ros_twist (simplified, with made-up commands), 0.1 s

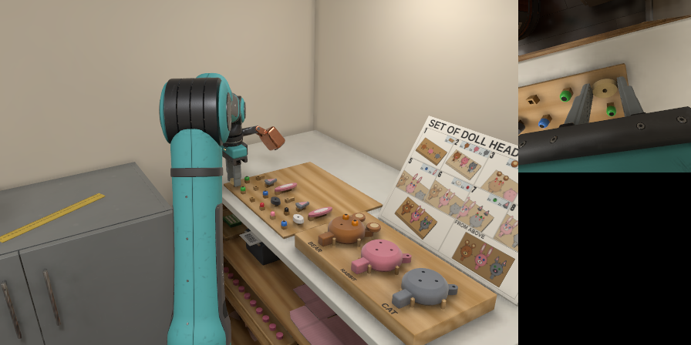R 328 697 30, 0 0 -100, -16 99 0, 37. Base. Camera -10 -617 666, 28 87 -41, 95 -32 -3

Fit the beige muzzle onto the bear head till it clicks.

twist: {linear: {x: 0.000, y: 0.000, z: 0.000}, angular: {x: 0.00, y: 0.00, z: 0.00}}
gripper: {position: 0.031}
cmd_vel: {linear: {x: 0.000, y: 0.000}, angular: {z: 0.00}}
